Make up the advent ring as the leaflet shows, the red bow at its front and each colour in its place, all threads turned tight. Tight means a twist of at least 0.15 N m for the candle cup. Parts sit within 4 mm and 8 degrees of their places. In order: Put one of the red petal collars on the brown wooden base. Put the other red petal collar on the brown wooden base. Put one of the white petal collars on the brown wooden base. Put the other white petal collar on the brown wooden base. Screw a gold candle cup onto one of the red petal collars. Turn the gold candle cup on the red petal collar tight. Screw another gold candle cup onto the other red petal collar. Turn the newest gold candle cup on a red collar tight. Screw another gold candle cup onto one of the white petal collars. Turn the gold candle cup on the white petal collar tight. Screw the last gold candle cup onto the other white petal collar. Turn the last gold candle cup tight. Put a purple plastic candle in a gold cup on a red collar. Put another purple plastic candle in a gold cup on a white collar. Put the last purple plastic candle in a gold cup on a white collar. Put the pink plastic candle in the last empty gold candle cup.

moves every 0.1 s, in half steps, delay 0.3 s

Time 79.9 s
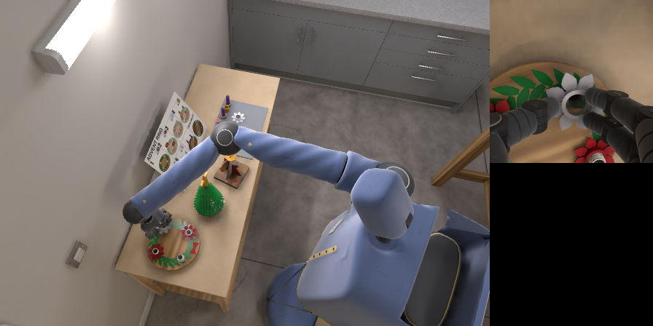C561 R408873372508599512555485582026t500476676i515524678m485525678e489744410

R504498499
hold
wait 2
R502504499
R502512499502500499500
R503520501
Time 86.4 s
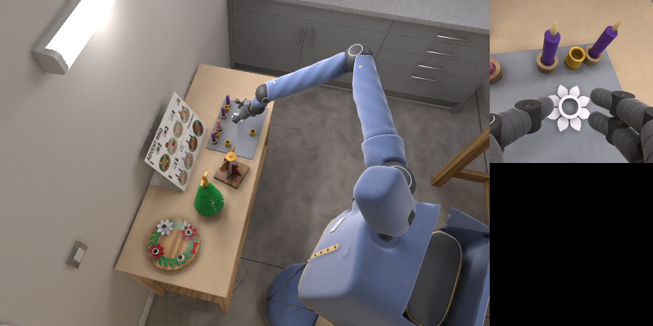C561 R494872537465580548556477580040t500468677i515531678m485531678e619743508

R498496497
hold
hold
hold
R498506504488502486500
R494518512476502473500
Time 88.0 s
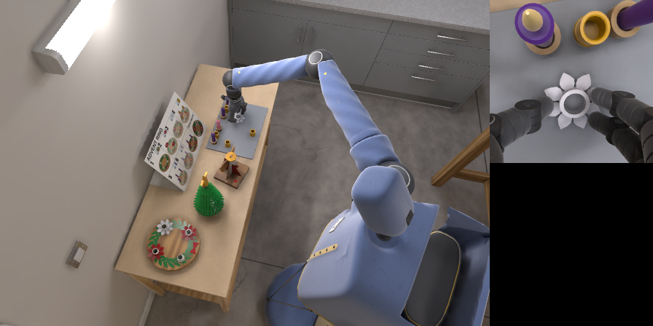C561 R492885541507599512550486586037t500470677i515529678m485529678e578747501

Rt500503497i500496497m500496497
Rt500506496i500494496m500494496
hold
hold
R501478497
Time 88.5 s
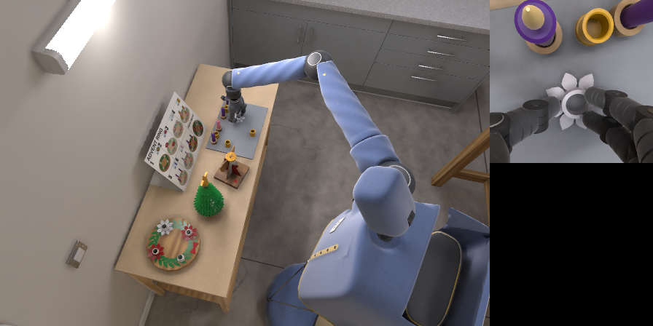C561 R492885541507599512550486586026t500476676i515525679m485525678e578747501

R501456497e496478498
R499430496e502464499
R499412496
R491400497505498507500
R479394498512496514500
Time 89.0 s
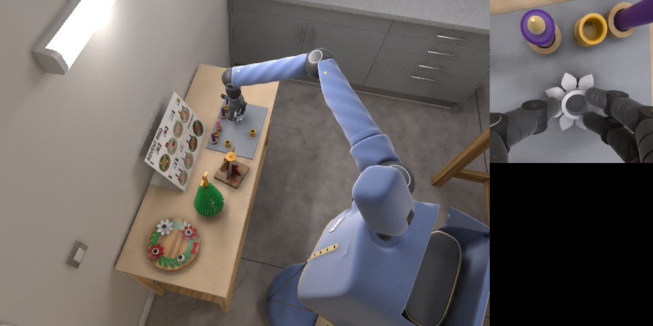C561 R492878541507599513550486586026t500476676i515524678m485525678e579741501

R468390488520492522500
R457384474527488532500
R449384455527488535500
R448392439520488530500e548466503
R442404423510488518500e508464494
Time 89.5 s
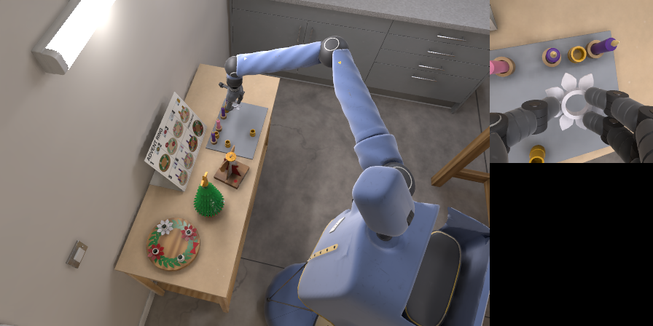C561 R485851539490596526547482586026t500476676i515524678m485525678e595728504

R443414413503490508500e478466489
R443424403498490501500e463464484
R446432397497488499500e456466482
R448436390497488499500e452466480
R450446386497488499500e449472479
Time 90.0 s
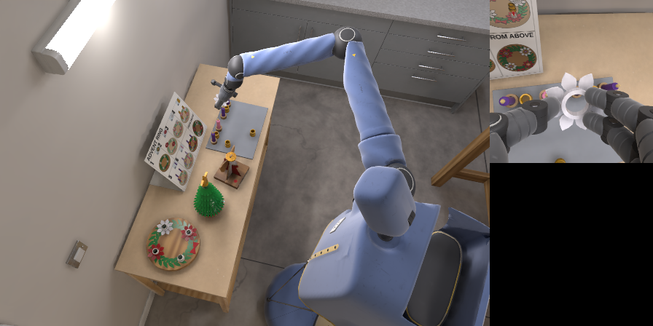C561 R470827519473591533541480589026t500476676i515524678m485525678e596717502

R451454383497488499500e446476479
R451462380497488502500e445478477
R454468377497488502500e443478474
R457472374497488499500
R457478371497486499500
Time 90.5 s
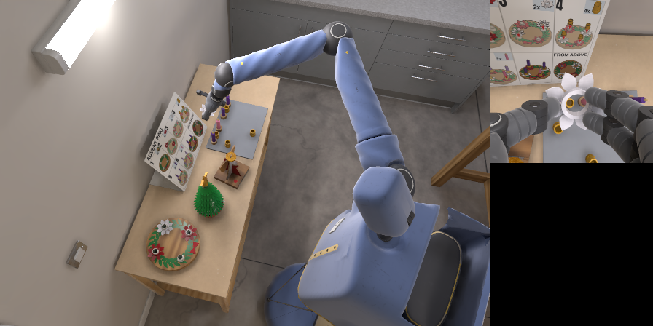C561 R456813490469591528532482593026t500476676i515524678m485525678e583708496

R459482373496486501500
R461488374496488501500e437490468
R463492372496488501500e433488463
R463496370497486499500
R467502367497486499500
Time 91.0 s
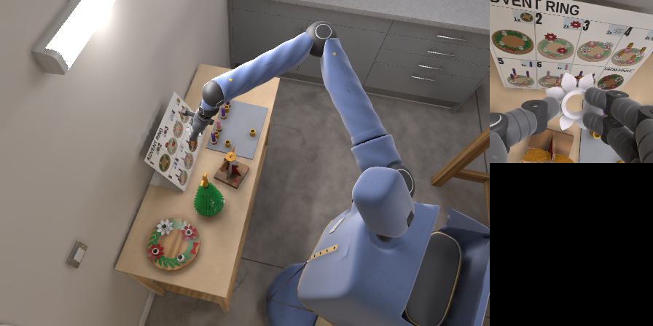C561 R445809457466591522521485597026t500476676i515524678m485525678e566703487

R468504369497486502500
R469508371497488502500e434504458
R472514371497488502500e431506453
R472520368496486501500e429512450
R475526369496486501500
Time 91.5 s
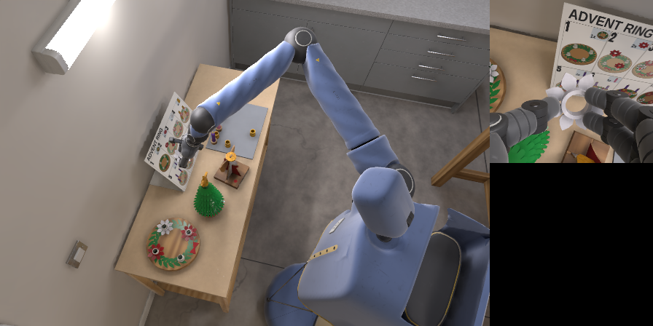C561 R436810424463592516510487599026t500476676i515524678m485525678e547701476

R477530372496488501500
R480536373497488502500
R482542376497488502500
R485548377498488501500e432534440
R489556379497490499500e433536435
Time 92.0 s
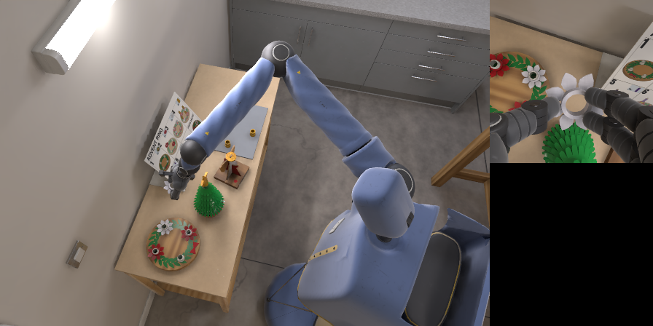C561 R429818390462592509498490599026t500476676i515524678m485525678e528705461

R493564381496490501500
R498572387497490499500
R503580398499490496500
R508590402503492486500
R511598414508494473500
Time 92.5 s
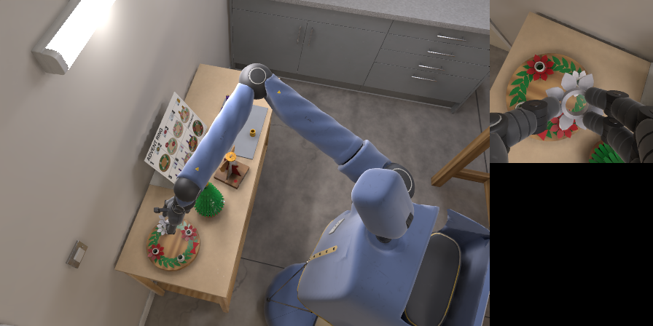C561 R426834359461592503489492599026t500476676i515524678m485525678e510714443

R517602425513496462500
R521602442514500461500
R524598457515502465500
R520578476511502478500
R514554488
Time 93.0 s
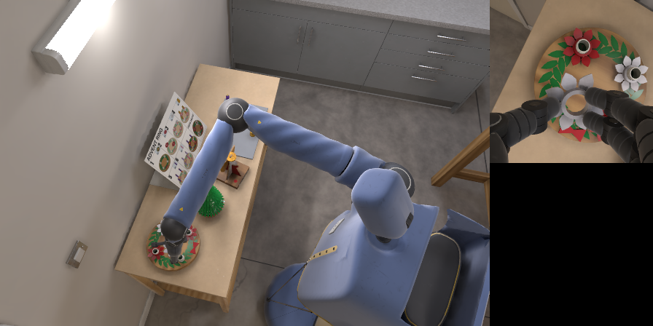C561 R429857340482598508482489598026t500476676i515524678m485525678e495727422

R507524500502500499500
R506506501500500500500
R503498501
hold
hold
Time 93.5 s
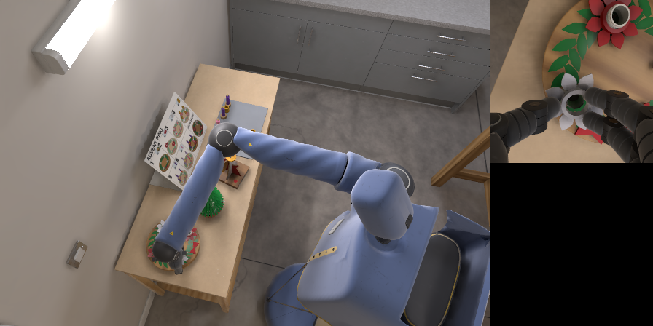C561 R433873336496599514481486597026t500476676i515524678m485525678e488739405

hold
hold
R503498501
hold
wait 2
R502506499
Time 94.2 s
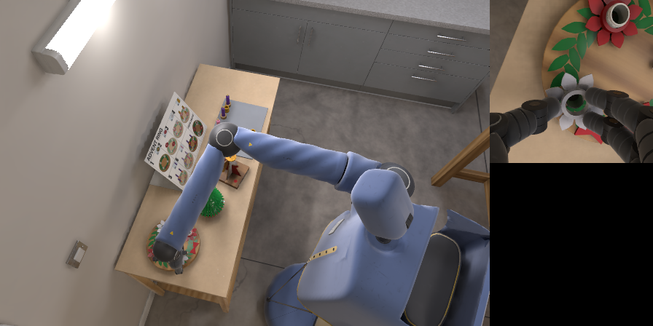C561 R433873336496599514482486597026t500476676i515524678m485525678e488739406

R502514499
R502520499
R503522501
R503524501
R502522499
R500512500
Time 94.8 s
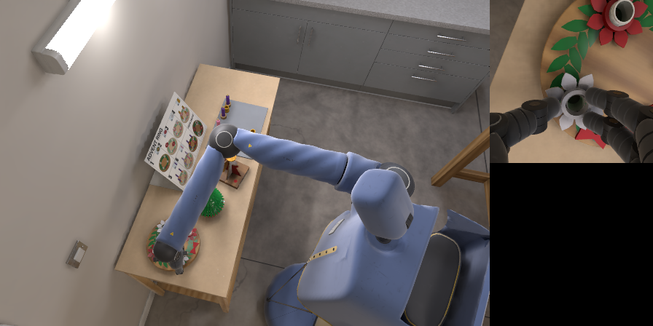C561 R433877336496599514482486597026t500476676i515524678m485525678e488742405

R502504499
R502500499
hold
hold
Rt500503499i500497499m500497499
Rt500497500i500502500m500502500
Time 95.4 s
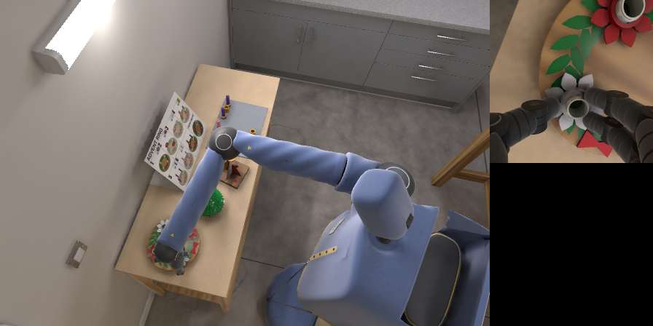C561 R433880336496599514482486597026t500476676i515524678m485524678e487744405

Rt500493500i500506500m500506500
Rt500492501i500507501
Rt500491501i500506500m500506501
Ri500503500
Rt500499500m500501500
R502494499
R502478499i500499500
R502456499501500502500t500504500i500496500m500497500
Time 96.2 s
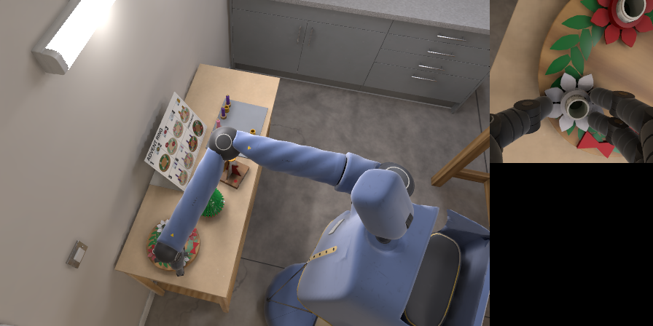C561 R433881336496599514482486597042t500466677i515531678m485531678e487745405

R503430501496502512500t500502500i500498500m500499500
R507416503488506525500t500505499i500496499m500496499
R510406510481506540500t500501500i500499500m500499500
R513404515477506548500t500504499i500497499m500497499
R514402520475508551500t500501500i500500501m500500501
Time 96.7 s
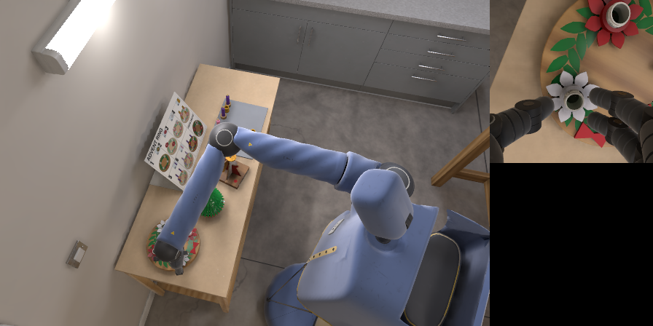C561 R433870337490599512483486598037t500469676i515529678m485529678e491736413

R515400521474508550500t500504500i500497500m500498500e570468622
R516390530477510538500t500499501i500501501m500500501
R518382541483514524500
R518380551488516511500
R520382561492518503500i500501500
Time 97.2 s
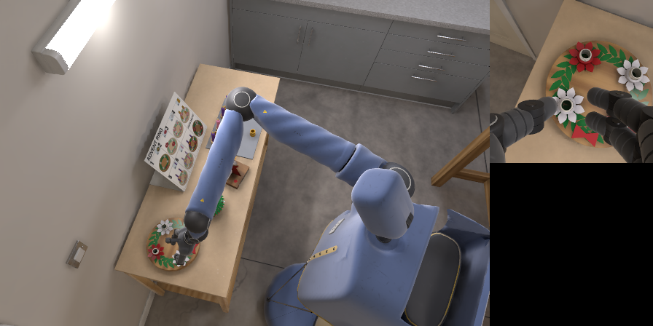C561 R435844341451587495493502600031t500473676i515526678m485527678e507723442

R523388572496520498500t500499500e569424554
R527396581496520498500e574426551
R531404590498522497500
R534414598498522497500
R534424605498522497500
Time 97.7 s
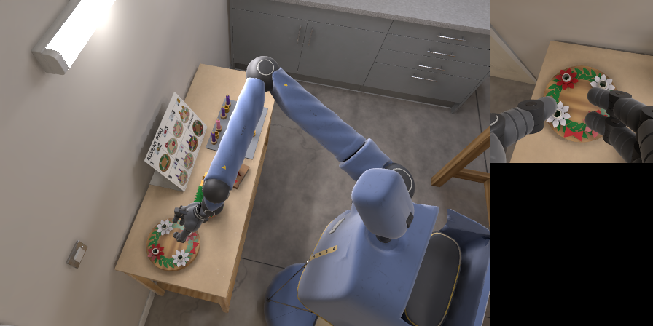C561 R440814358443582496509510599033t500471677i515528678m485527678e525704458

R536434611498522497500
R537444618498524497500e597474559
R540454621501524497500
R541466622501524497500
R541476622501524497500
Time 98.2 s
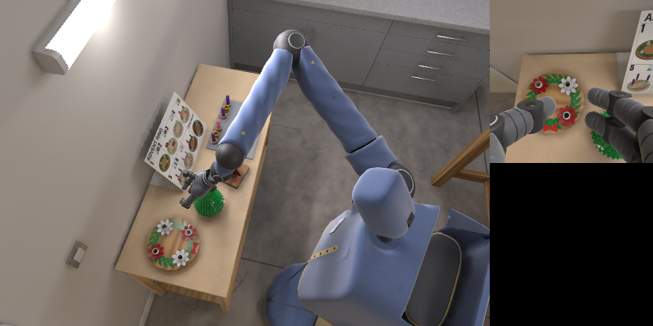C561 R449794385444583504527513595034t500471677i515528678m485527678e549694474

R541486627502526499500e591510551
R540496625502524499500e591514547
R543508626502524499500e590512542
R541518622502524499500e588500532
R541528620503524501500e580512532
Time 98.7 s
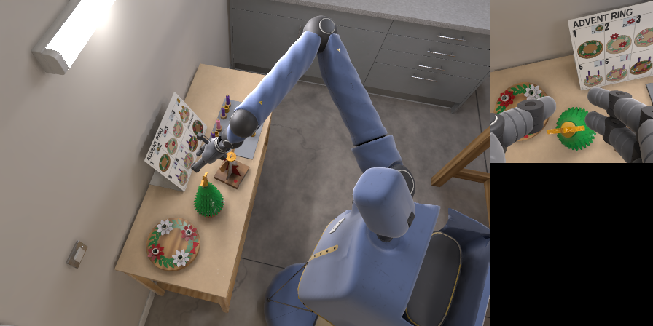C561 R460787419447584516547514587034t500471677i515528678m485527678e574695487

R541536615501522502500e575536535
R537544606500520500500
R532550595500520500500
R530558589501520502500e545570534
R531572590501520502500e551576535
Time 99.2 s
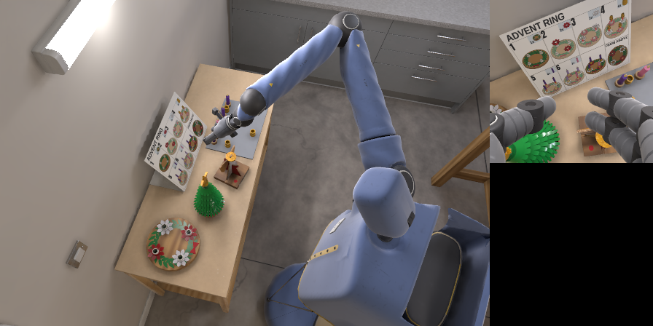C561 R470793448451583525562514577034t500471677i515528678m485527678e591697494

R531586590501518502500e550574531
R530596586499518503500e544574525
R527604574499518503500e535574522
R524614563501518504500e527570518
R519620548499514506500e517570515
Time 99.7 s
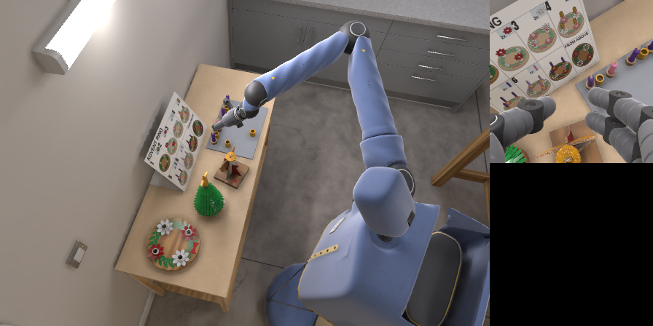C561 R479814476456583533576515564034t500471677i515528678m485527678e606717504

R515624539499512506500e514570513
R511622526498510504500
R509620516
R505598507
R503572501
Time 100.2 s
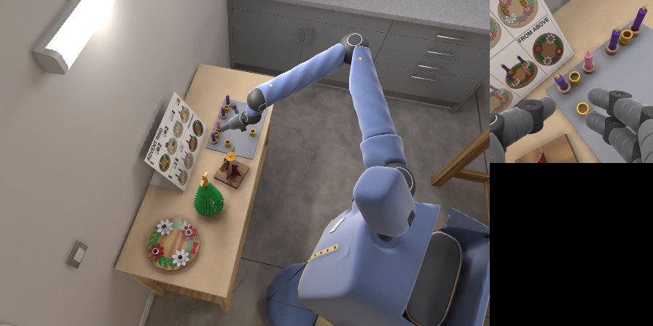C561 R484846492458583537583518552034t500471677i515528678m485527678e609734507

R499540496
R500516493501498502500
hold
hold
hold
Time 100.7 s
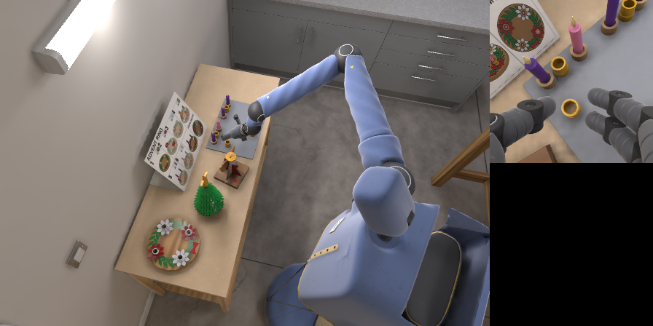C561 R485866494459583538584519551034t500471677i515528678m485527678e607743508

R499496498
hold
R498494497
hold
R499496496
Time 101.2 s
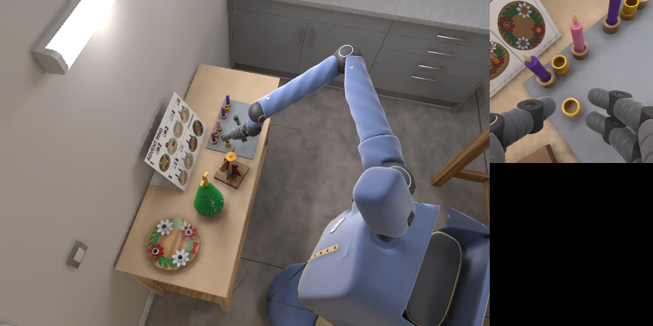C561 R484866494458583538584519551034t500471677i515528678m485527678e608744508

hold
hold
R493508500489500488500e473490497
R484518501479500476500
R476524504471500464500
R479528505466500461500
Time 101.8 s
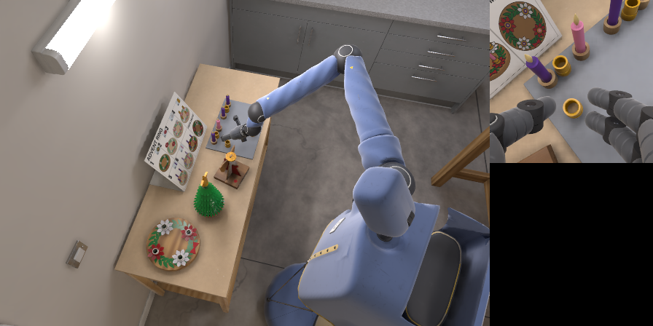C561 R484867494460585535584518551034t500471677i515528678m485527678e605743507

R481526504463500457500
R485528503466500461500
R490530500475500471500
R497532499485500481500
R499528498493500490500
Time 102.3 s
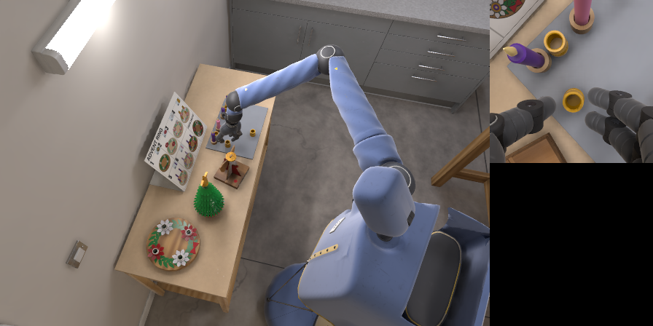C561 R479875495491599507588504548034t500471677i515528678m485527678e584742503

R502526499t500504500i500495500m500495500e474516491
R501514497t500512500i500488500m500488500
R501502497t500512500i500488500m500488500
Rt500503499i500497499m500497499
Rt500504498i500497498m500496498
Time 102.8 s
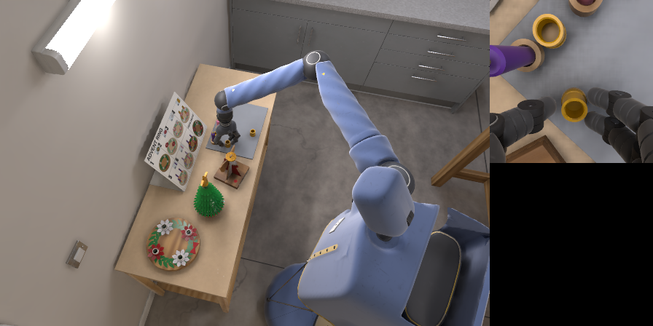C561 R479883495500600500588500548026t500475677i515524678m485523678e575746500

Rt500508496i500495497m500494497
Rt500510496i500494497
Ri500493498m500492498
Rt500509497
hold
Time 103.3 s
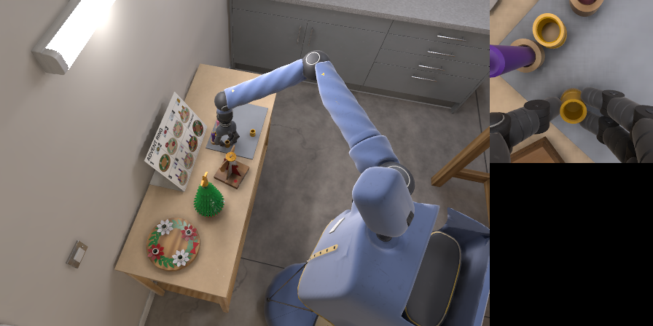C561 R479883495500600500588500548019t500479676i515520678m485520678e575746500

Rm500492497
hold
hold
R502496496
hold
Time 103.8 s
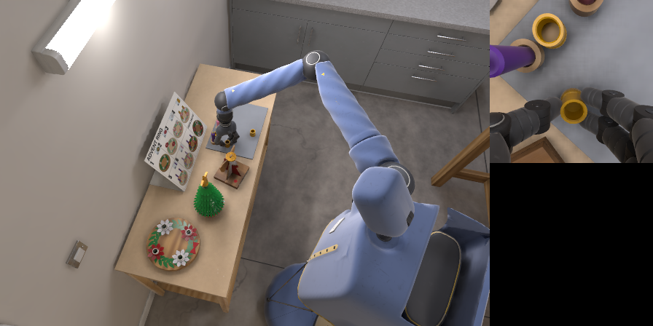C561 R479883495500600500588500548018t500479676i515519678m485519678e575746500

R503496498
hold
hold
hold
R501478497
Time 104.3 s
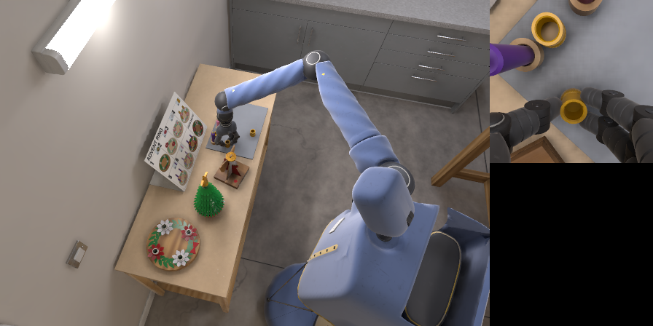C561 R479883495500600500588500548018t500479676i515519678m485519678e576746500

R499452496501498502500
R491420497508492509500
R482396498517486517500
R475378495527482528500
R472370490533478533500e564442512
R469370483529476528500e547442504
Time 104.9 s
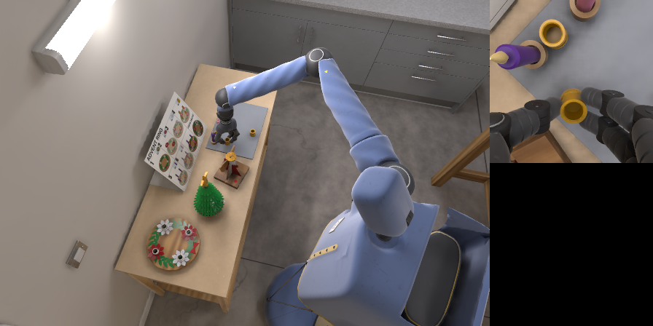C561 R478872495496600504586502551018t500479676i515519678m485519678e581738502

R461370476524474520500e525444497
R458374471516474509500e502442489
R455376463510474500500
R454378451507472495500
R455382441505472494500
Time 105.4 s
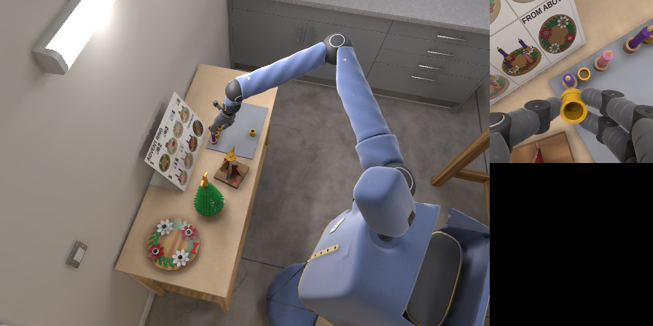C561 R469839492470592524572506569018t500479676i515519678m485519678e591722502

R454390430505472494500
R453396421507470495500e455440466
R450406410507470495500e451442464
R451416400505470497500e447450462
R452432392505468497500e443458459
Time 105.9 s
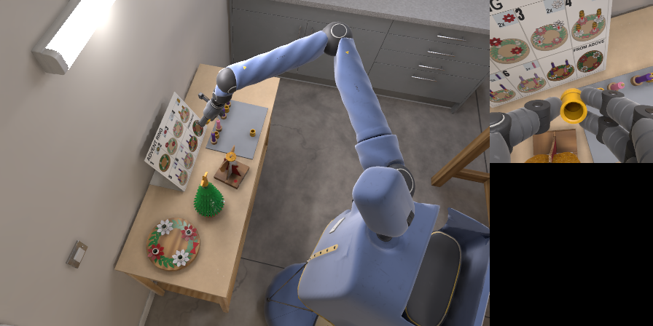C561 R456809478467592521552499585018t500479676i515519678m485519678e583705495

R455444385505468497500e443464459
R455460375505468497500e437472458
R457474371503468498500e436478457
R463492370503468498500
R468506369504468499500
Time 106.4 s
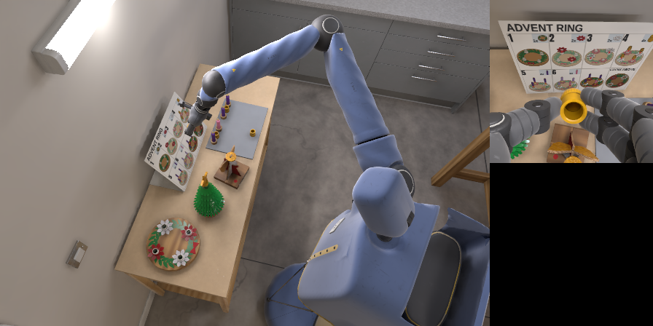C561 R445792454465592517528493596018t500479676i515519678m485519678e571694486

R473524370504468499500
R477538372504470499500
R484554378504470499500e432520462
R488568384504470499500e432526462
R494580392504470499500e437536468
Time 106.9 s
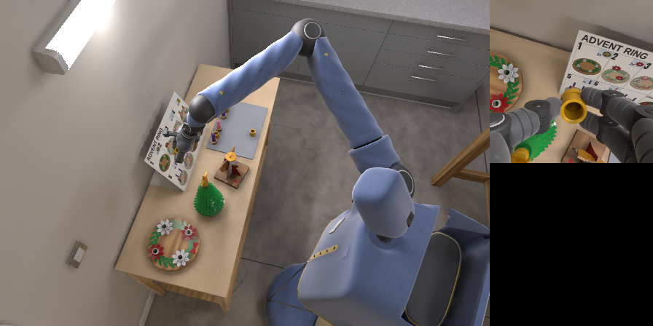C561 R434792417463592510497488599018t500479676i515519678m485519678e549691471

R501590400504470499500
R506600411504472499500
R510608420504474499500
R517614430504476495500
R520618438505476489500e442568469
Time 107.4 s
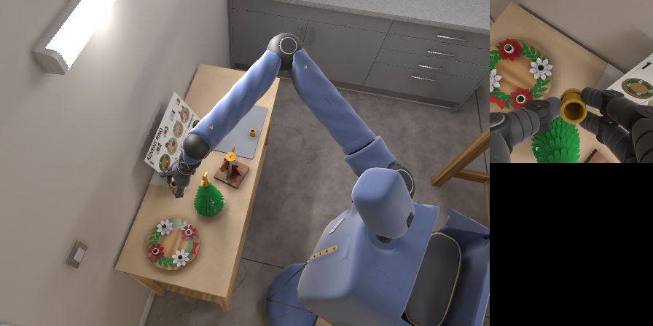C561 R432813389462592505471483594018t500479676i515519678m485519678e531699461

R521620449503478473500e438564456
R521620456502482460500
R521618466501488456500
R520604476500496461500
R519580485499500474500
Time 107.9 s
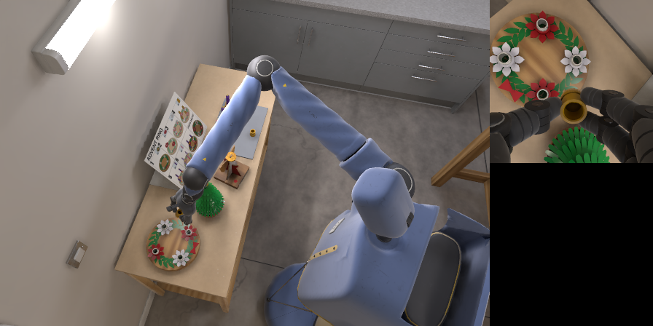C561 R436841374471596501451484586018t500479676i515519678m485519678e518712453

R513554491500500486500
R508524497
hold
R501498497
hold
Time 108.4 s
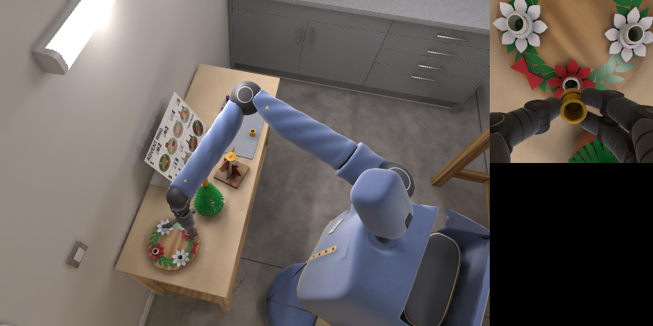C561 R441867369500600500444500583018t500479676i515519678m485519678e505729441

hold
hold
R495504493
R490512490
R489520488
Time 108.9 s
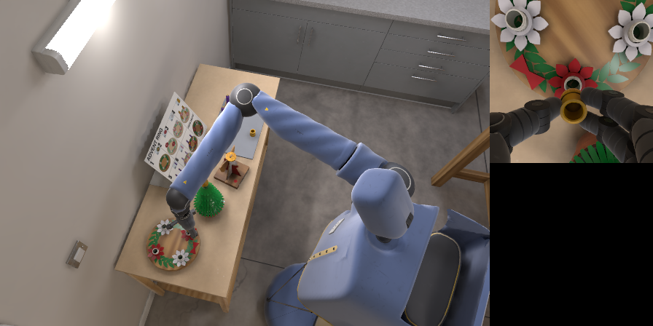C561 R441867369500600500444500583018t500479676i515519678m485519678e505729441

R492522491
R495520493
R499518496
R502514496
R502512499
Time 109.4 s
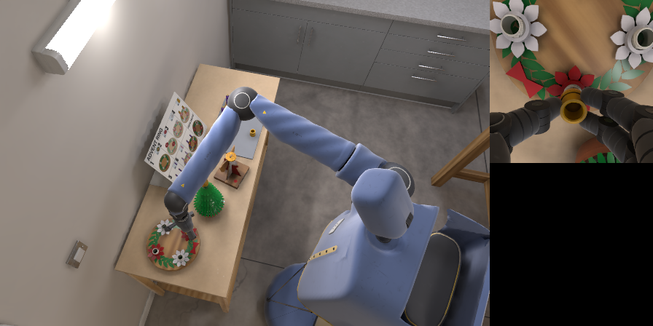C561 R439872367500600500444500583018t500479676i515519678m485519678e502733438

hold
R501500497501508502500
R501500497500542500500
R501500497500580500500
R501500497500600500500
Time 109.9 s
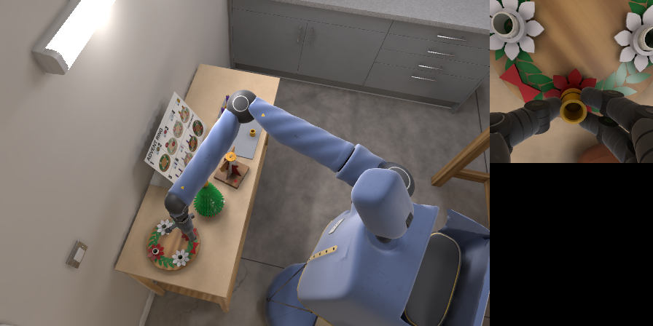C561 R439875367500600500445500583018t500479676i515519678m485519678e502735438

R501500497500604500500
R501500497500604500500e504542509
R501500497501604502500
R501500497501604502500
R501500497500604500500
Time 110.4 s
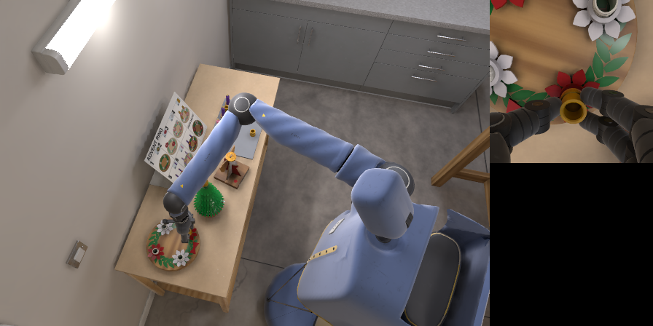C561 R439875367500600500517500599018t500479676i515519678m485519678e504745442

R501500497500604500500
R502500496500604500500
R502500496500602500500
R503500498500604500500
R503502498500604500500e504532502
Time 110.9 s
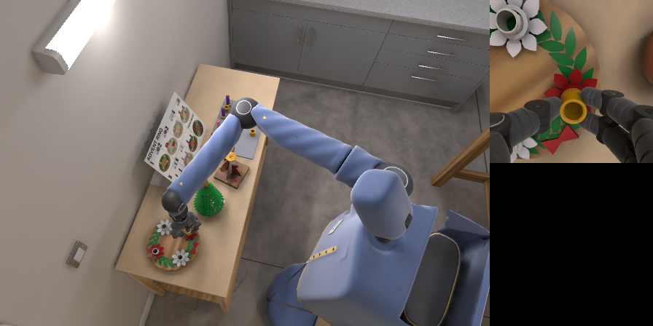C561 R438875367500600500590500543018t500479676i515519678m485519678e505756445

R503500498500602500500
R502500496500600500500i500496499
R502500496500600500500
R502500496501600502500
R504500495500596500500
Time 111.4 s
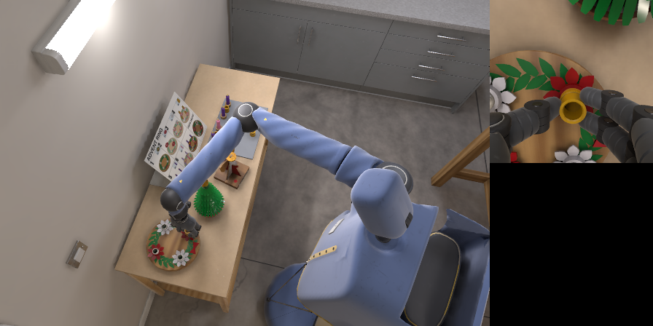C561 R438875368500600500588500453018t500478676i515519678m485519678e507764447

R504500495500594500500e502510499
R504500495500592500500e494486495
R504500495500590500500
R504500495500590500500
R502500496500590500500e498498497
